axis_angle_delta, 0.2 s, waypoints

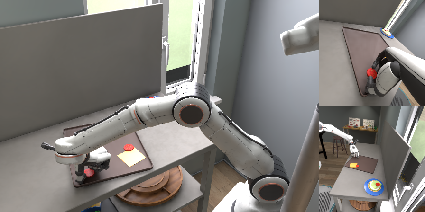R 650 253 6, 14 2 -99, 29 -96 2, 19, tips 24 37 155, 24 93 157, 9 62 100, -14 58 89, -30 56 80. Camera -138 759 907, 55 -64 -54, -75 -66 2

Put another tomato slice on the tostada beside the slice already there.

position: 0.1 -0.3 1.5; gripper: 1.7; thumb: 0.0 0.1 0.0; index: 0.0 -0.1 0.0; middle: 0.0 0.0 0.0; ring: 0.0 0.0 0.0; little: 0.0 0.0 0.0
